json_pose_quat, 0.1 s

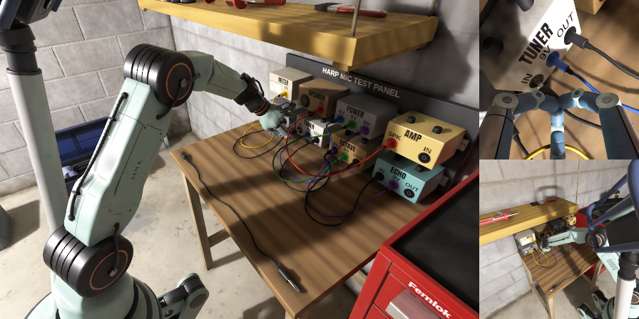R 657 176 33, 61 -22 -76, -80 -14 -59, 2, tips 0 -9 130, 8 2 134, -9 2 134. Base. Camera 96 -428 535, 40 70 -60, 84 -53 -6
{"arm": {"position": [0.657, 0.176, 0.033], "rotation": [0.133, -0.686, 0.641, -0.317], "gripper": 0.002, "thumb": [0.000, -0.009, 0.130], "index": [0.008, 0.002, 0.134], "middle": [-0.009, 0.002, 0.134]}, "base": [0.000, 0.000, 0.000]}

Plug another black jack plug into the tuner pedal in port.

{"arm": {"position": [0.667, 0.176, 0.033], "rotation": [0.134, -0.686, 0.641, -0.317], "gripper": 0.000, "thumb": [0.000, -0.007, 0.129], "index": [-0.002, -0.001, 0.127], "middle": [0.002, -0.001, 0.127]}}
